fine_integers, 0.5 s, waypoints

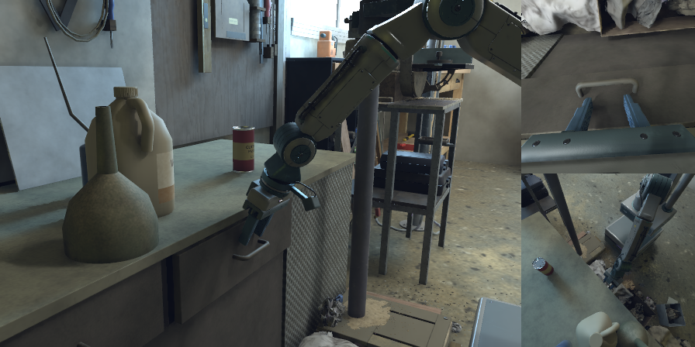R 671 270 94, 42 0 -91, 0 100 0, 49. Camera 210 1006 434, 50 -83 -23, -86 -52 1
67123,27004,9395,5,27039,29,4947

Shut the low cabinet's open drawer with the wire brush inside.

68756,27029,9385,10,26974,66,4940
